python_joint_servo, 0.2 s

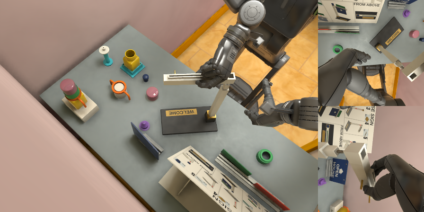R joints 121 5 -108 100 -120 71 -140, 506 55 1183, 55 -46 -70, 64 77 0, 20, tips 16 28 124, 24 63 125, 7 63 125, -10 43 56, -22 42 51. L joints 70 47 -40 88 103 -115 88, 422 217 1165, -55 -70 -44, -45 -20 87, 96, tips 15 12 123, 21 -106 124, 4 -106 125, -13 -107 122, -28 -104 102. Torso joints 369. Base. Camera 868 266 1826, -28 -32 -90, -74 67 0
right.servo_j([2.110, 0.090, -1.878, 1.743, -2.101, 1.241, -2.451])
right.gripper.move(0.020)
right.move_thumb(0.016, 0.028, 0.124)
right.move_index(0.024, 0.063, 0.125)
right.move_middle(0.007, 0.063, 0.125)
right.move_ring(-0.010, 0.043, 0.056)
right.move_little(-0.022, 0.042, 0.051)
left.servo_j([1.221, 0.812, -0.704, 1.528, 1.797, -2.006, 1.536])
left.gripper.move(0.096)
left.move_thumb(0.015, 0.012, 0.123)
left.move_index(0.021, -0.106, 0.124)
left.move_middle(0.004, -0.106, 0.125)
left.move_ring(-0.013, -0.107, 0.122)
left.move_little(-0.028, -0.104, 0.102)
torso.move(0.369)
base.move(0.000, 0.000, 0.000)

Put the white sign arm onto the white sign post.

right.servo_j([2.101, 0.085, -1.883, 1.744, -2.105, 1.237, -2.453])
right.gripper.move(0.006)
right.move_thumb(0.017, 0.043, 0.120)
right.move_index(0.023, 0.057, 0.123)
right.move_middle(0.006, 0.056, 0.122)
right.move_little(-0.021, 0.041, 0.052)
